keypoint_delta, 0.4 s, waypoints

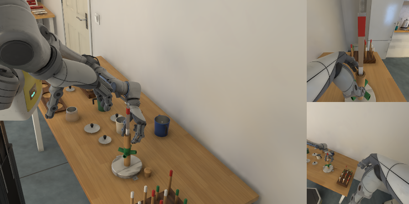R -152 369 580, -13 96 23, 87 0 49, 104, tips 9 -10 133, 25 112 135, 7 113 135, -11 113 131. L -62 871 1113, -35 84 -42, -75 2 66, 56, tips 13 -14 134, 26 -87 136, 7 -87 135, -11 -44 71. Base. Camera 1059, 3 52 85, 100 -6 0

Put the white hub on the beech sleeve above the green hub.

R500500500 L520413604583544531602518545t500500500i500500500m500500500r500500500 B500500500
